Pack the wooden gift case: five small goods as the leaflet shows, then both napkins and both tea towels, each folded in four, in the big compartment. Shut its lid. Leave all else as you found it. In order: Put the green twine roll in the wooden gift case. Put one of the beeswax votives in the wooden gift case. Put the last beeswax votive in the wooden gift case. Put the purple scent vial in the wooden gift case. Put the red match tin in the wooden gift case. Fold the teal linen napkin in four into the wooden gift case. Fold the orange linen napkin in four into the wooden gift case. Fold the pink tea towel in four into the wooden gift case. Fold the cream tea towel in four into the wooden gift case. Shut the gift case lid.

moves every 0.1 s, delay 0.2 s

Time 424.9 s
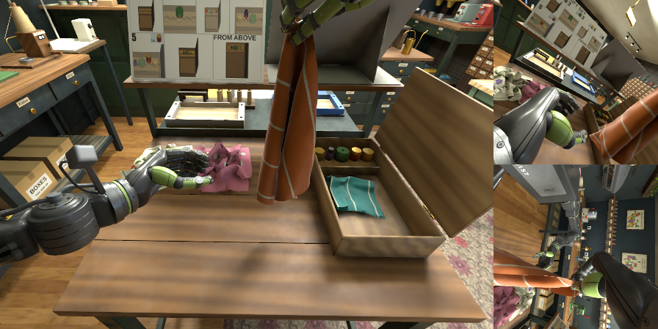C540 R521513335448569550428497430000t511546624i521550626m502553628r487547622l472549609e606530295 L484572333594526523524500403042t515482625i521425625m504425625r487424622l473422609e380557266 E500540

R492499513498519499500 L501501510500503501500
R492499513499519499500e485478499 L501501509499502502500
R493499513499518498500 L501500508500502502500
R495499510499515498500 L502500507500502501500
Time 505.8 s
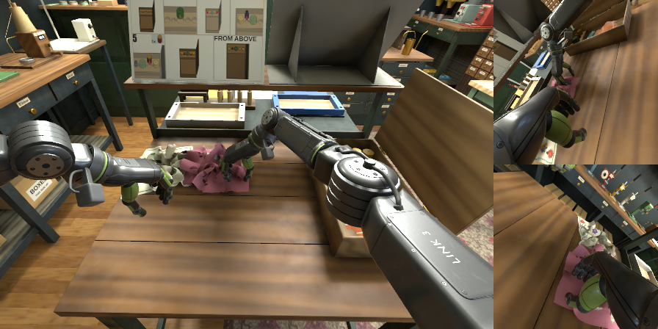C540 R498622379501600500401501511036t515522624i521572625m504572625r487573622l473574610e552564311 L455595329500600500429500430036t515479625i521428625m504428625r487427622l473425609e382538265 E500540

R501512496500507500500
R501511496501505500500
R502507497501504501500
R502504497
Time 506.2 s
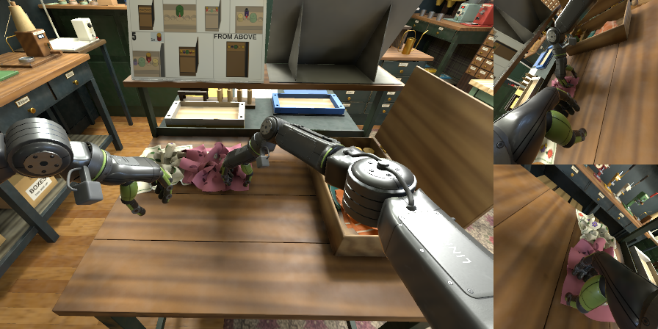C540 R498627378501600500402501521036t515522624i521572625m504572625r487573622l473574610e559565312 L455594329500600500429500430036t515479625i521428625m504428625r487427622l473425609e382538265 E500540

hold
R501501498500500500500
R501500498
hold
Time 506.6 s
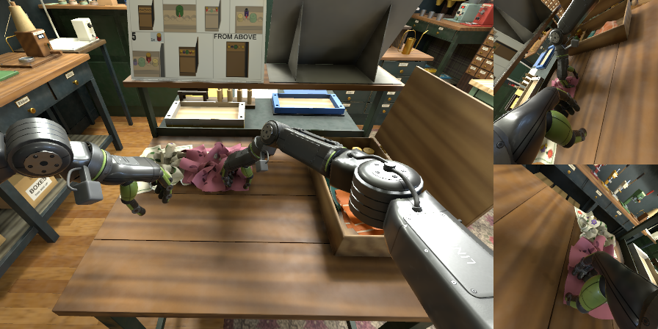C540 R498628378501600501403500523036t515522624i521572625m504572625r487573622l473574610e562566311 L455594329500600500429500430036t515479625i521428625m504428625r487427622l473425609e382537265 E500540

R501501498
R502503498
R501505498
R502505498
R501504497
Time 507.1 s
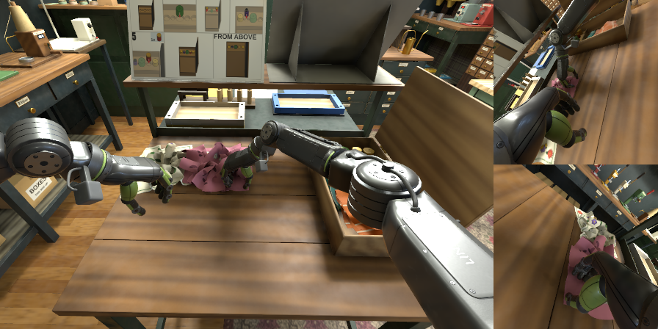C540 R498629378501600501403501523036t515522624i521572625m504572625r487573622l473574610e562566311 L455594329500600500429500430036t515479625i521428625m504428625r487427622l473425609e382538265 E500540

R502505497
hold
Rt500500501
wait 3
Rt500499500
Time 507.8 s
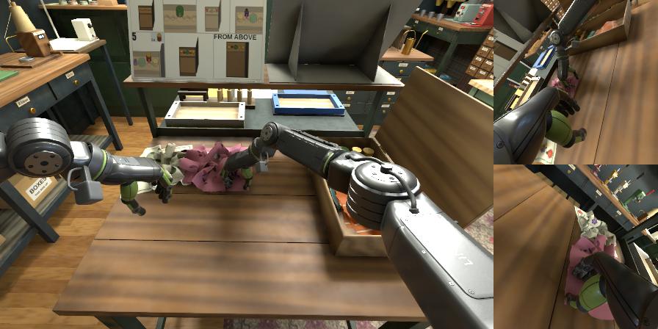C540 R498629378501600501403500523035t515522625i521572625m504572625r487573622l473574610e561567312 L455594329500600500429500430036t515479625i521428625m504428625r487427622l473425609e382538265 E500540

Rt500506500i500496500m500495500r500494500l500496500
R501506498500500499500
R500505498i500496500m500495500r500494500l500496500
R500505497499500499500t500506499i500496500m500495500r500494500l500495500
R501505497t500506499i500496500m500495500r500494500l500495500
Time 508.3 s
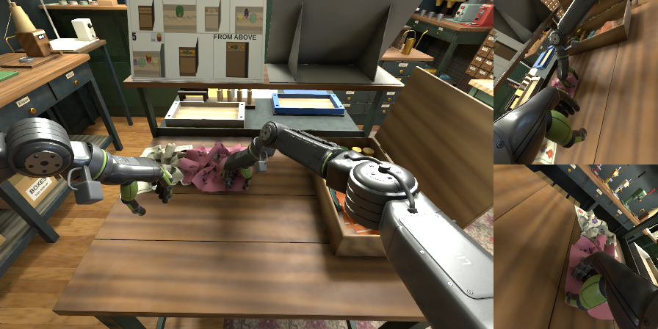C540 R498629379502600501403501523029t515524625i521569625m504568625r487568622l473571610e560566312 L455594329500600500429500430036t515479625i521428625m504428625r487427622l473425609e382538266 E500540

R501505497t500505500i500496500m500495500r500494500l500494500
Rt500504500i500496500m500495500r500494500l500494500
R502505497t500504500i500496500m500495500r500494500l500494500
Rt500505500i500496500m500495500r500494500l500494500
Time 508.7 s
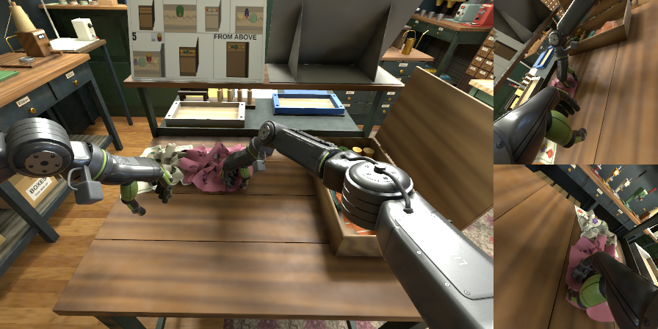C540 R497629379502600500403502523019t515530624i521565625m504562625r487560622l472564610e559566311 L455594329500600500429500430036t515479625i521428625m504428625r487427622l473425609e382538265 E500540

R501505497t501505500i500495500m500495500r500494500l500494500
Rt501505500i500495500m500494500r500494500l500494500
R501505497t501505500i500495500m500495500r500494499l500494500
Rt500506500i500495500m500494500r500495499l500494499
